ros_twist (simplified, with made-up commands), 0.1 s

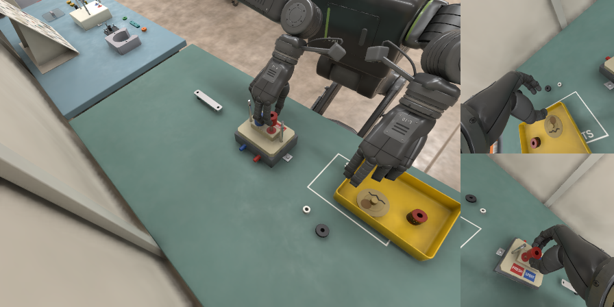R 470 20 137, 0 0 -100, 100 -1 0, 22, tips 15 28 124, 24 65 125, 7 66 125, -10 42 56, -22 42 51. L 481 262 167, 0 0 -100, -100 1 0, 43, tips 15 -17 124, 24 -76 126, 7 -76 125, -10 -40 66, -22 -39 59. Base. Camera 795 287 606, -31 -47 -83, -71 69 -13

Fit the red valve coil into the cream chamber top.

right_twist: {linear: {x: -0.005, y: 0.003, z: -0.022}, angular: {x: 0.00, y: 0.00, z: 0.00}}
right_gripper: {position: 0.007}
right_thumb: {thumb_x: 0.000, thumb_y: 0.000, thumb_z: 0.000}
right_index: {index_x: 0.000, index_y: 0.000, index_z: 0.000}
right_middle: {middle_x: 0.000, middle_y: 0.000, middle_z: 0.000}
right_ring: {ring_x: 0.000, ring_y: 0.000, ring_z: 0.000}
right_little: {little_x: 0.000, little_y: 0.000, little_z: 0.000}
left_twist: {linear: {x: 0.000, y: 0.000, z: 0.000}, angular: {x: 0.00, y: 0.00, z: 0.00}}
left_gripper: {position: 0.033}
left_thumb: {thumb_x: 0.000, thumb_y: -0.010, thumb_z: 0.000}
left_index: {index_x: 0.000, index_y: 0.015, index_z: 0.000}
left_middle: {middle_x: 0.000, middle_y: 0.013, middle_z: 0.000}
left_ring: {ring_x: 0.000, ring_y: 0.000, ring_z: 0.000}
left_little: {little_x: 0.000, little_y: 0.000, little_z: 0.000}
cmd_vel: {linear: {x: 0.000, y: 0.000}, angular: {z: 0.00}}
